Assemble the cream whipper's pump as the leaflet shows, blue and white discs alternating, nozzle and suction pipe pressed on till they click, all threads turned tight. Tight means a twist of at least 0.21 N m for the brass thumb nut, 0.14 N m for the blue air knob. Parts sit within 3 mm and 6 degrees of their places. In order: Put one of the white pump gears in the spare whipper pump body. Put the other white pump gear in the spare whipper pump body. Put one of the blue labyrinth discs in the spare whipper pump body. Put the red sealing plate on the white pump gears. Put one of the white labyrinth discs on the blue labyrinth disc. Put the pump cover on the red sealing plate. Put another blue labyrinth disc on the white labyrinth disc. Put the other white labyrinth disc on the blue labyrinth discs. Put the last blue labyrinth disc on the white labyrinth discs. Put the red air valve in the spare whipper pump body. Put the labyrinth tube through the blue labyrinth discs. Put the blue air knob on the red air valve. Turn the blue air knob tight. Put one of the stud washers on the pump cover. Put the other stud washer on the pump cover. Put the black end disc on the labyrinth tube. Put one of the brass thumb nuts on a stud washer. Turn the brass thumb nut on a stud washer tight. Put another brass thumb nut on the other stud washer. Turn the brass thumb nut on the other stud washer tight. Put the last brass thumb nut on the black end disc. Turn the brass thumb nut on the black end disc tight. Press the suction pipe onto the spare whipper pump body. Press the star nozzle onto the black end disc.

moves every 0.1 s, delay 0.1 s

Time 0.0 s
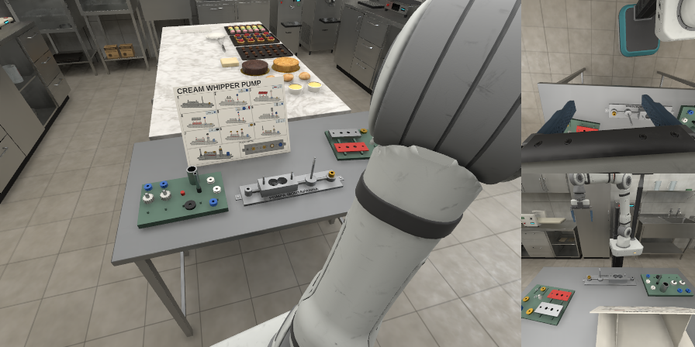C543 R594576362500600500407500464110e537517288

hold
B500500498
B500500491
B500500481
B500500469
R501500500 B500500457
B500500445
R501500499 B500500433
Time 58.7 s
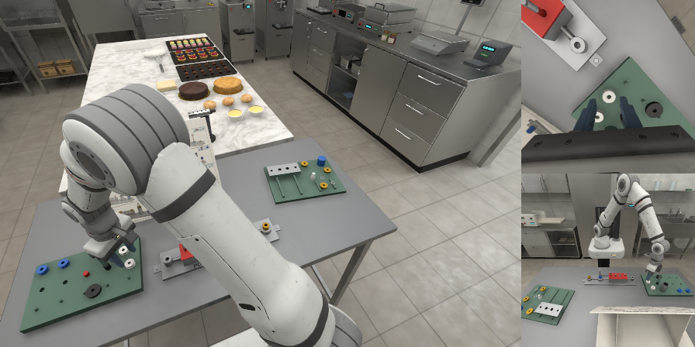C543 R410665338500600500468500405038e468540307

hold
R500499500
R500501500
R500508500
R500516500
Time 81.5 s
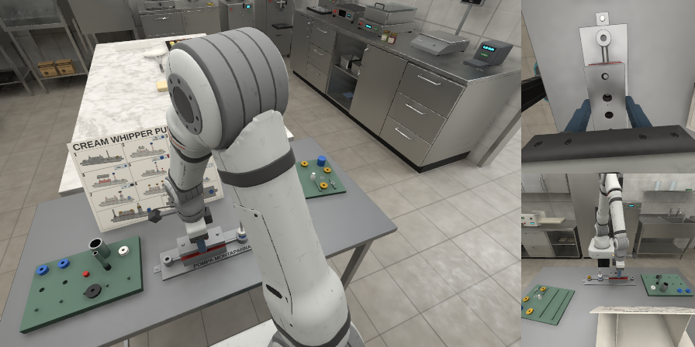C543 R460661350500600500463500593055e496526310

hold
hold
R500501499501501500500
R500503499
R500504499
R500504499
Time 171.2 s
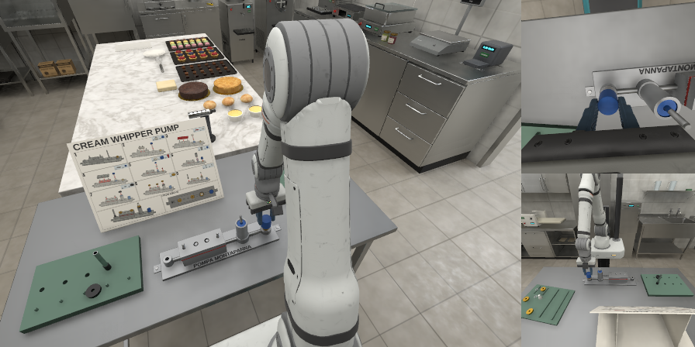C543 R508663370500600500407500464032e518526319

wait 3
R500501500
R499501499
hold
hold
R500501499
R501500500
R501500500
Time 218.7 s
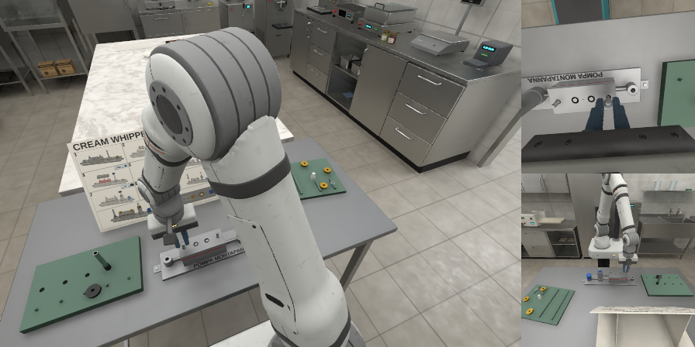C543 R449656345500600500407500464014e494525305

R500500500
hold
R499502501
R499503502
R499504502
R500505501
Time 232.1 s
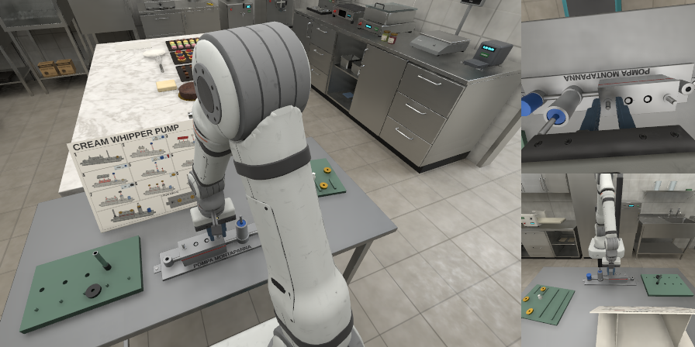C543 R472661355500600500407500464025e503525310

R487468488500501500523
R477474481500506500500
R469486476500512500500
R463497471499516500500
R460503469499516500500
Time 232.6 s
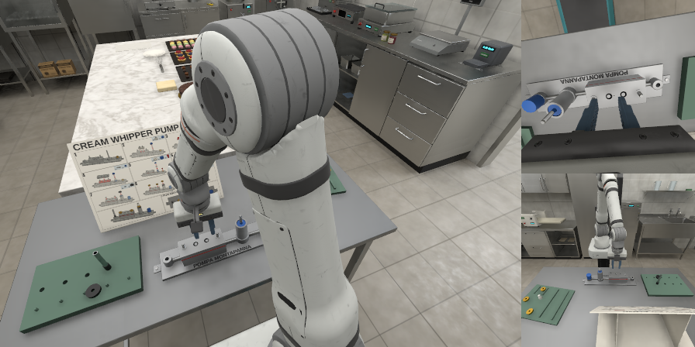C543 R461650346500600501403500475042e503521300

R457507468499516500500
R455509470500515500500
R454510472500515500500
R453510475500515501500
R452510478499515501500
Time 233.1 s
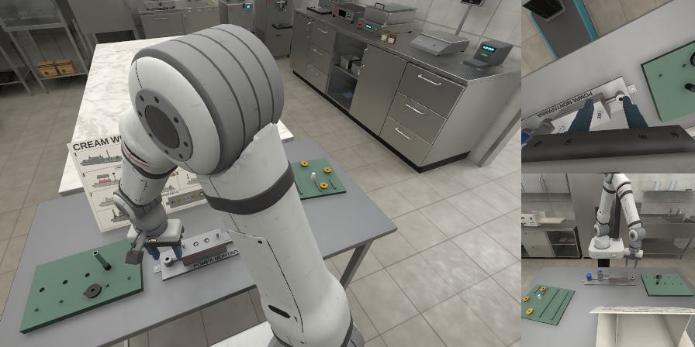C543 R439653331501600500400501503048e489525298

R450510482499515501500
R448510485500515501500
R448510487500515501500
R448510489500516500500
R449510491500516500500
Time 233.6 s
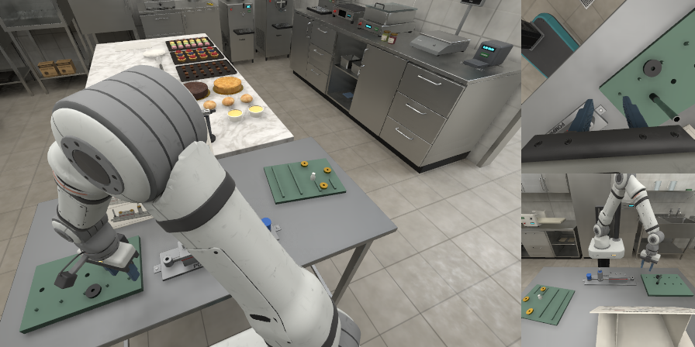C543 R412659322500600500404500530048e471535297

R454511493500514501500
R461511494500512501500
R473511495
R484512497
R493508499
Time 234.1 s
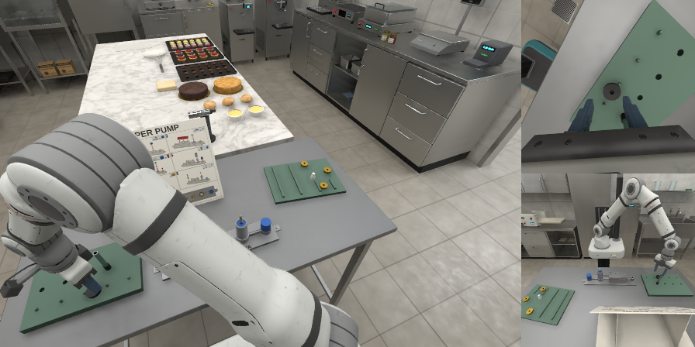C543 R393664318501600500412501548048e459545297

hold
hold
hold
hold
R501507501
R501515501
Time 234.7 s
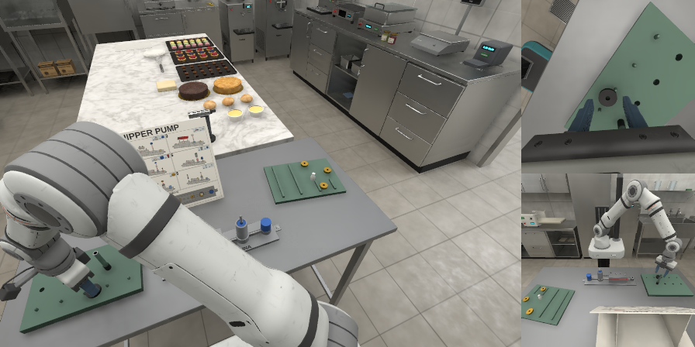C543 R392666318500600500412500548048e458545297

R501518501
R500514500
R501507500
hold
R500500500
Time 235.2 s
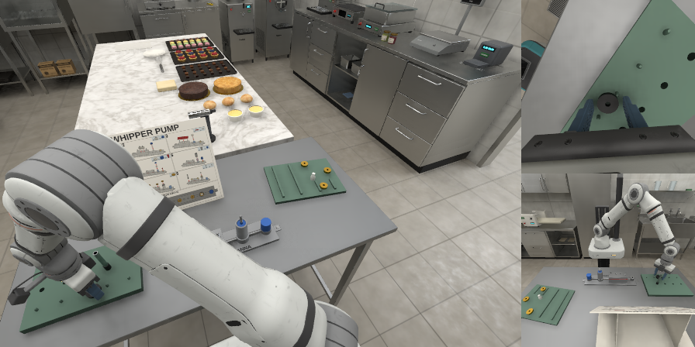C543 R392673319500600500412500547048e456548298

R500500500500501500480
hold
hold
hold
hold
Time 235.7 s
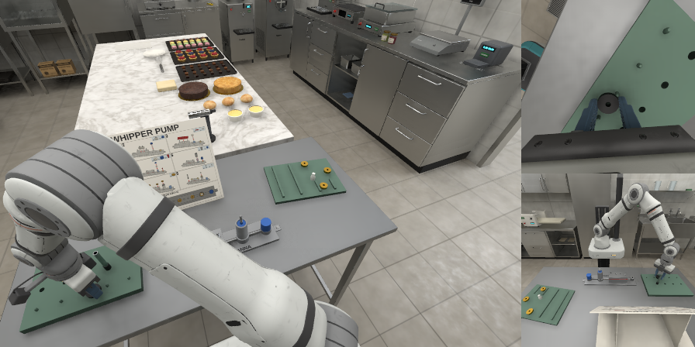C543 R392673319500600500412500548034e456548298

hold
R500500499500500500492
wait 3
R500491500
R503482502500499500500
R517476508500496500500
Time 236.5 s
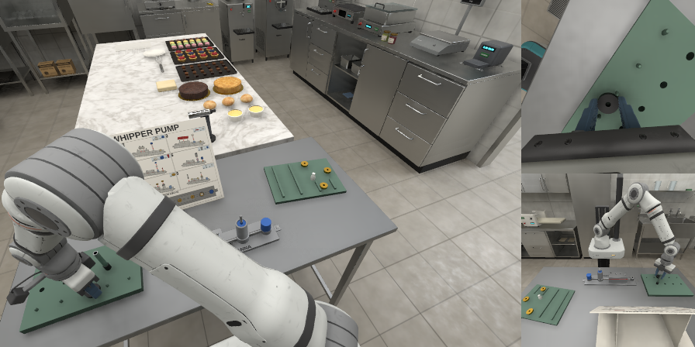C543 R392669319500600500412500548034e457546298

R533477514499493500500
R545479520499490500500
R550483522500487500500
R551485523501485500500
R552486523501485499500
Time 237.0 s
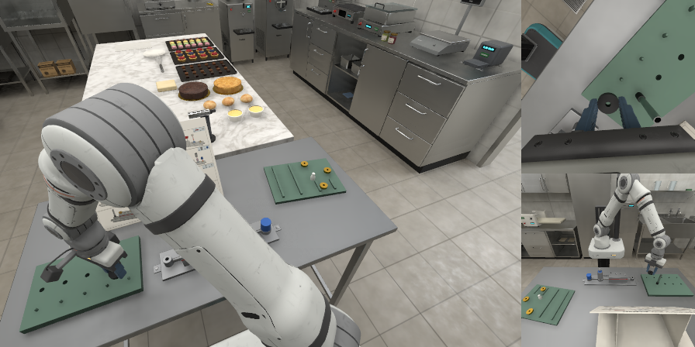C543 R414659329499600500405499530034e474534301

R552486523500486499500
R552486522500487499500
R552486522500487499500
R553486523500487499500
R552486523500487500500
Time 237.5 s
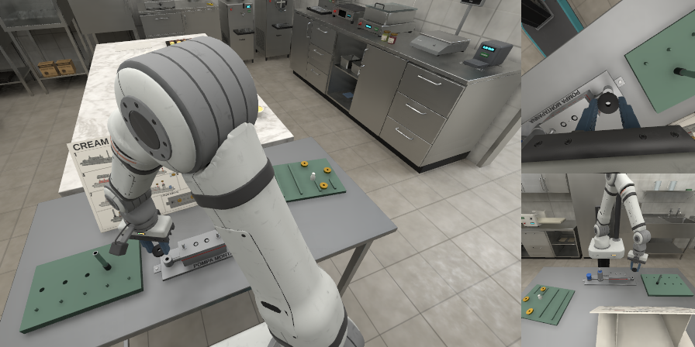C543 R441652340500600500400500506032e492525302

R552486523500487500500
R552486523501487499500
R552486523501487499500
R552487523500486499500
R552487524500486499500
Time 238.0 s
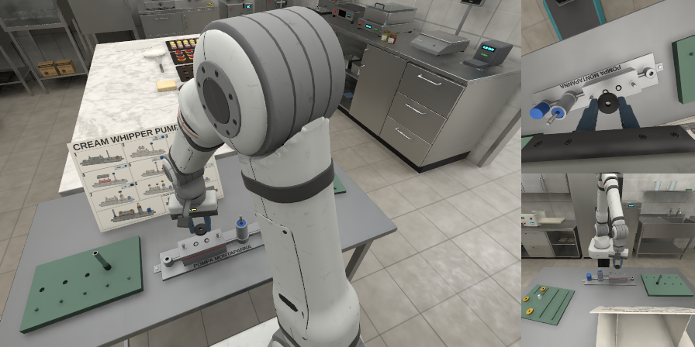C543 R468645352499600500402499482032e508520300

R550488523500485499500
R545490521501486499500
R535496516501491499500
R523502511500496499500
R511507506
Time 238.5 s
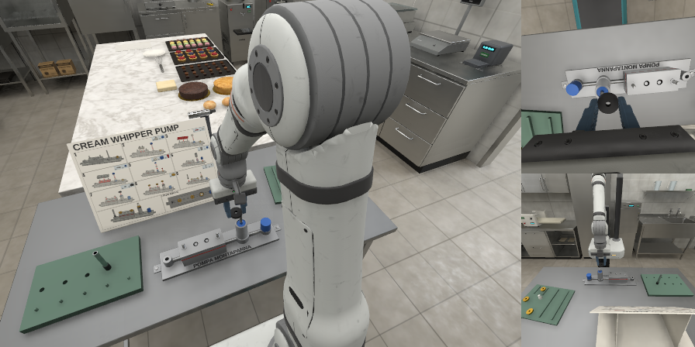C543 R488642361500600500407500464032e516519299

R503508503
R500505500
hold
R500500500
hold
hold
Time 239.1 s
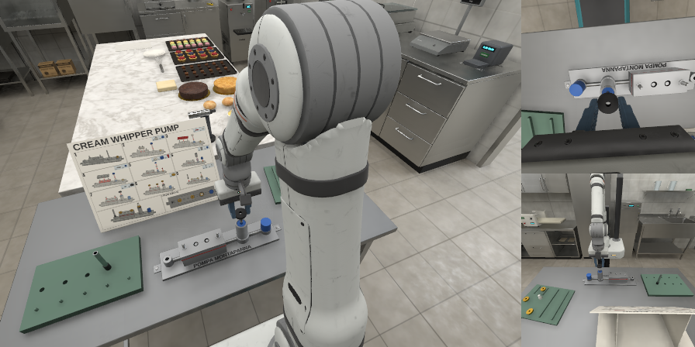C543 R489644362500600500407500463032e515519301

R500502500
R500504500
R500506500
R500506500
R500506500
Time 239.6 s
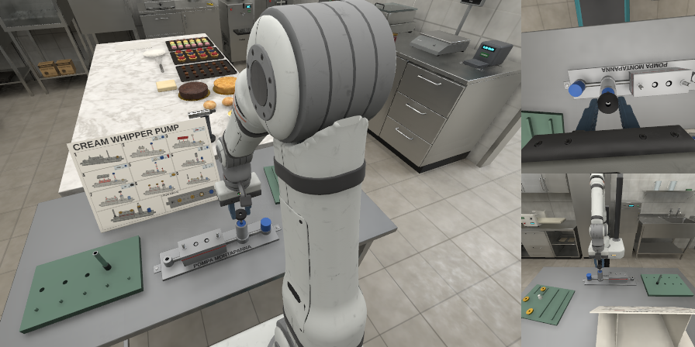C543 R489646362500600500407500463032e515520303

R500505500
R500505500
R501505499
R501506499
R500506500
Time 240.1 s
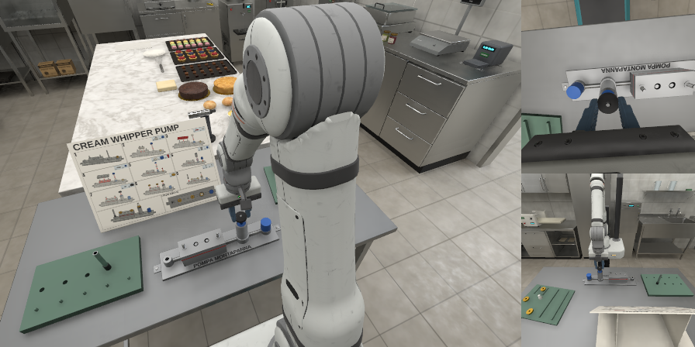C543 R490649362500600500407500463032e514521305

R500505500
R500505500
R500505500
R500506500
R500506500
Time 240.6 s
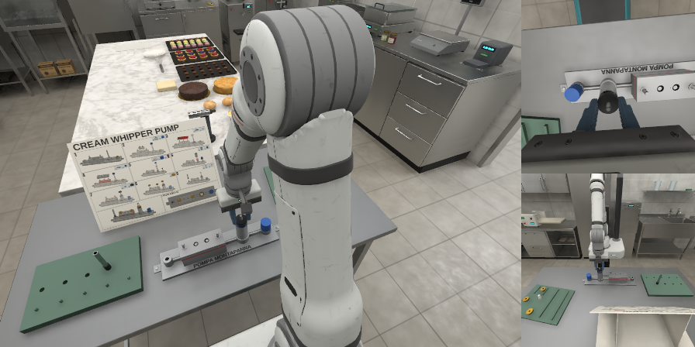C543 R490652362500600500407500464032e513521307

R500505500
R500505500
R500505500
R500504500
hold
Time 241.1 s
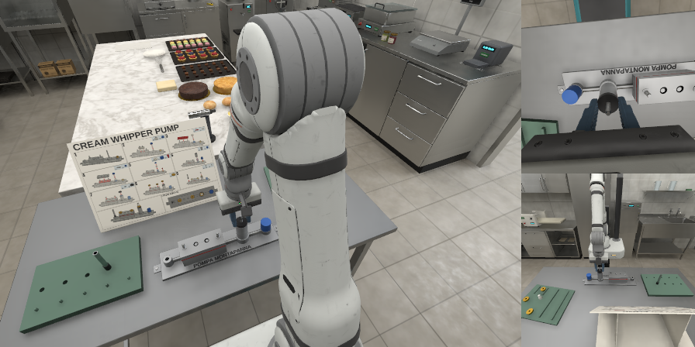C543 R490655362500600500407500464032e512522309

hold
R500500500500500500513
hold
hold
hold
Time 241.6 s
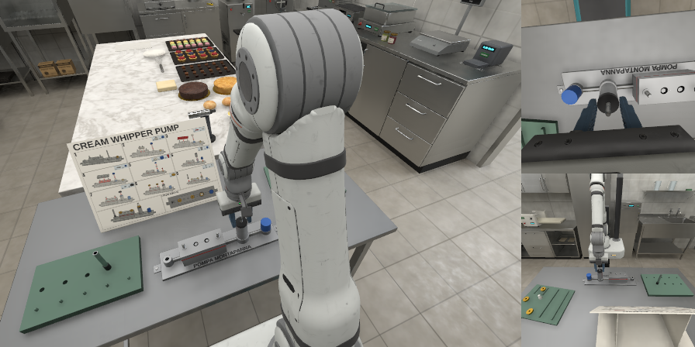C543 R490655362500600500407500463045e512522309

hold
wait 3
R500494500
R501486500
R504473502
R509464506500499500497
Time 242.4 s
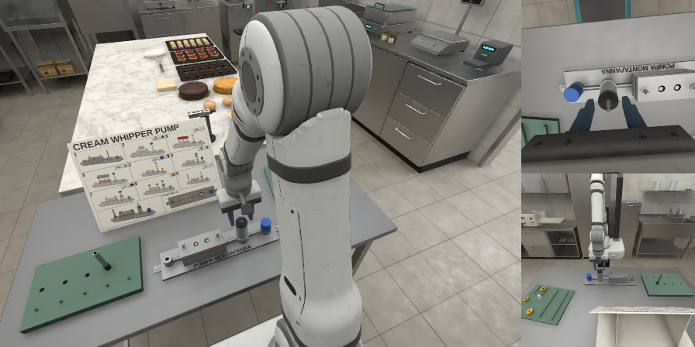C543 R490649362500600500407500463045e514521305

R515470512500493500500
R522484516500486500500
R528498521500483500500
R532505524500482500500
R534507525500481499500
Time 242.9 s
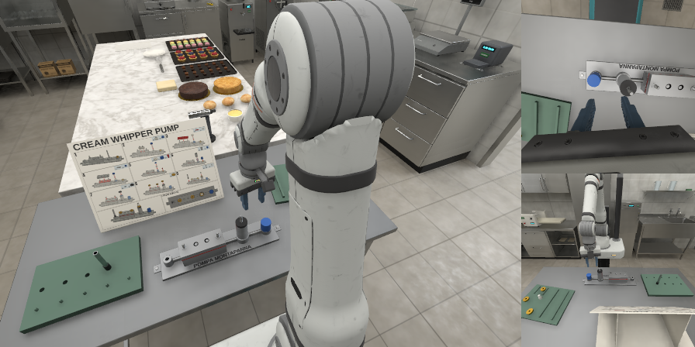C543 R502642371499600500418499443042e519520304

R534508526500481499500
R534508526501481500500
R534508526501482500500
R534508525500482499500
R534508525500481499500
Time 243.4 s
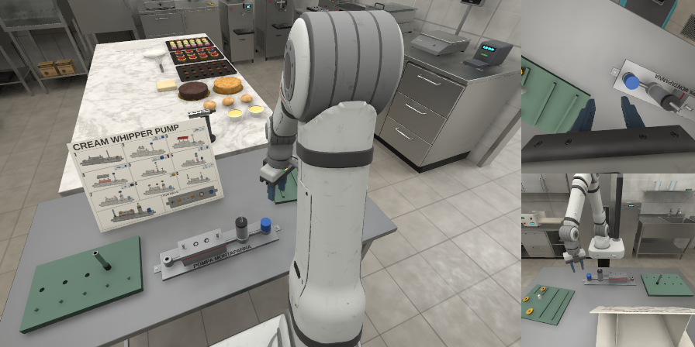C543 R520646385500600499441499419042e524524316

R534508526501481500500
R535508526501482500500
R535508525500482499500
R534508525500481499500
R534508525500481500500
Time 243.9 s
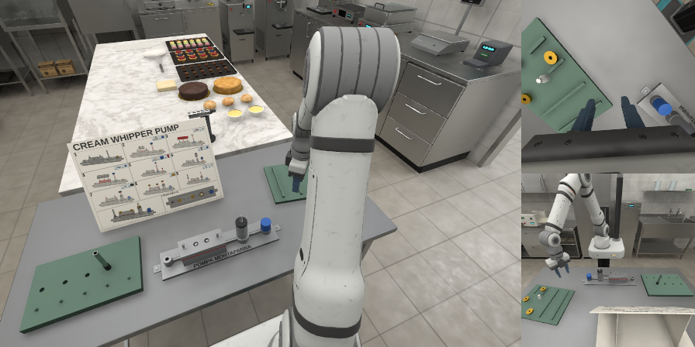C543 R538650398500600499471499404042e532530328

R534508526501482500500
R534508526501482500500
R534508525500482499500
R533509524500481499500
R530511523500482500500
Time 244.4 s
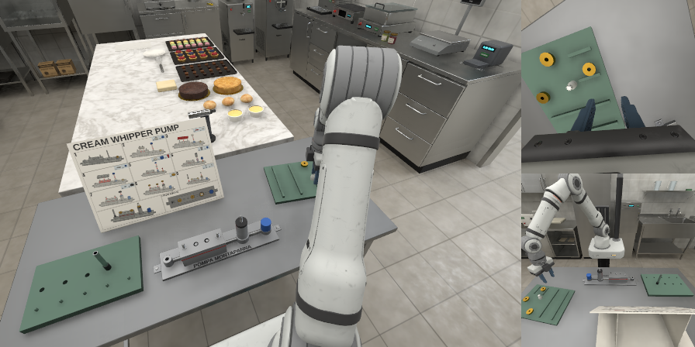C543 R555655411500600499504499400042e540539339

R525517520501486500500
R520523515501490500500
R512524508501494500500
R505520504
R501511501500500499500
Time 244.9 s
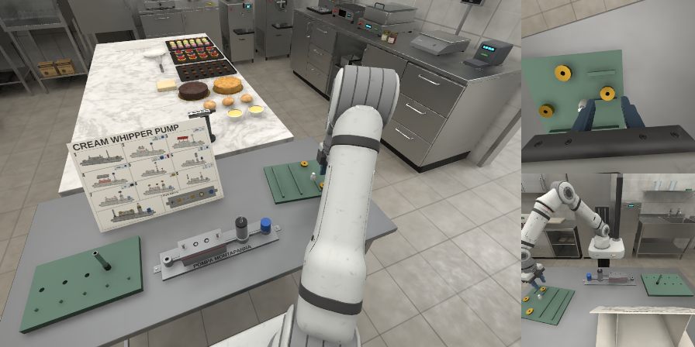C543 R564665418499600500521500402042e546548347

R500504500
R500500500
hold
R500501500
R500509500
R501517500
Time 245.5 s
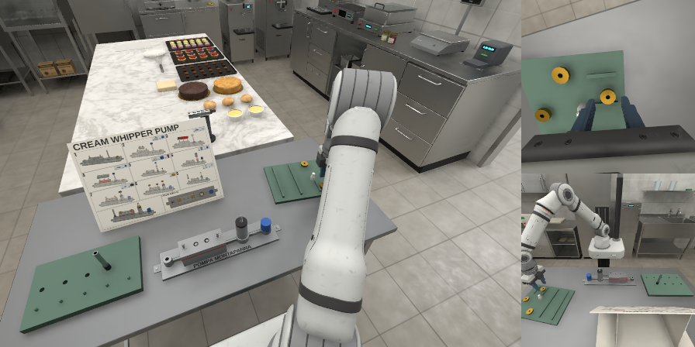C543 R564668418500600500520500402042e546550348

R501520500
R500517500
R500509500
R500503499
hold
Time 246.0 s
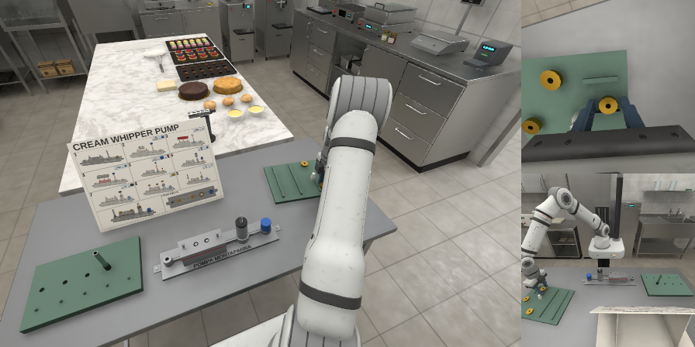C543 R564675418500600500520500402042e547553351

R500500500500500500480
hold
hold
hold
hold
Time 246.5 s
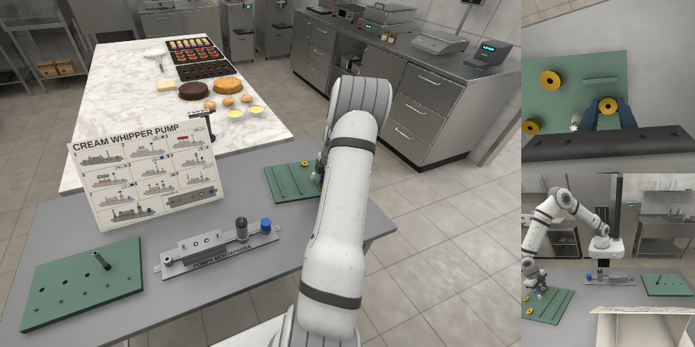C543 R564675418500600500520500402029e547553351

hold
hold
R500499499500500500490
hold
hold
R500500500
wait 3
R500492500
R497485499
R483481492500502500500
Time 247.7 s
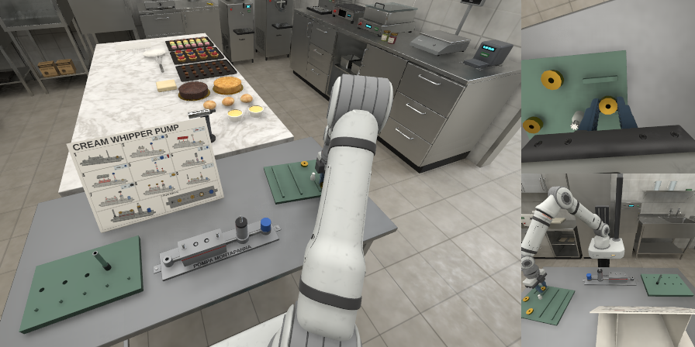C543 R564672418500600500520500402028e546551349

R467482484500503500500
R456485479500505500500
R452489477500507500500
R451492476500508501500
R450492476500508501500
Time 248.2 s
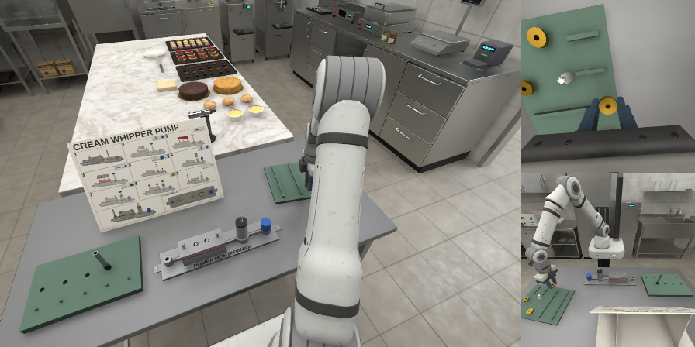C543 R543665408500600500510500401028e535541341

R450492476500507501500
R451493477500506500500
R451494477499507500500
R450493476499507501500
R450493475500507501500
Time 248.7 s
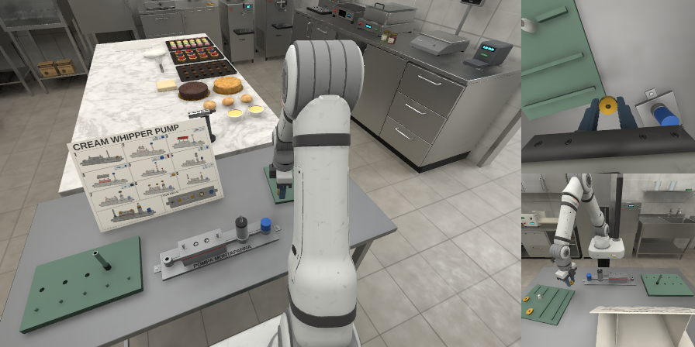C543 R517661395500600500497500400028e522533332

R451492475500507500500
R452493475500508500500
R452493475499508501500
R453493473499508501500
R453493472500508501500
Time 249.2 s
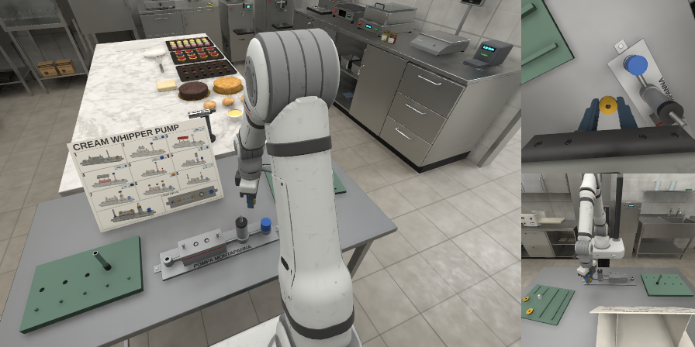C543 R491658382500600500483500401028e511529323

R453493470500507500500
R454493470500505500500
R456493468499505501500
R458493466499505501500
R460493463500506501500
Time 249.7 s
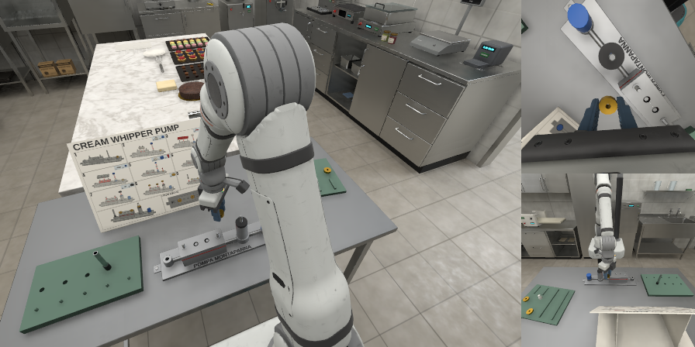C543 R468654366500600500473500404028e502526313

R461493461500507500500
R464495461500507500500
R467497465499506501500
R475501474499504501500
R485505484
